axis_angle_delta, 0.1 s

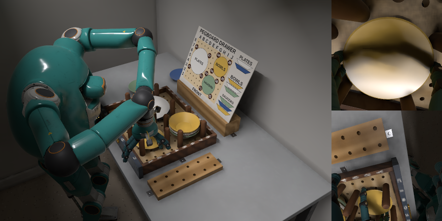R 386 -289 164, -1 1 -100, -94 -33 1, 126, tips 0 -83 141, 12 82 142, -12 82 142. L 374 -86 44, 2 3 -100, 73 -69 -1, 126, tips 0 77 144, 12 -73 146, -12 -72 145. Base. Camera 486 -1063 974, -3 78 -62, 100 2 -2

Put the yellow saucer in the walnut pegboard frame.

right position: 0.0 0.0 0.0; thumb: 0.0 0.0 0.0; index: 0.0 0.0 0.0; middle: 0.0 0.1 0.0
left position: 0.0 0.0 0.0; gripper: 11.9; thumb: 0.0 -0.1 0.0; index: 0.0 0.0 0.1; middle: 0.0 0.0 0.1
base: 0.0 0.0 0.0
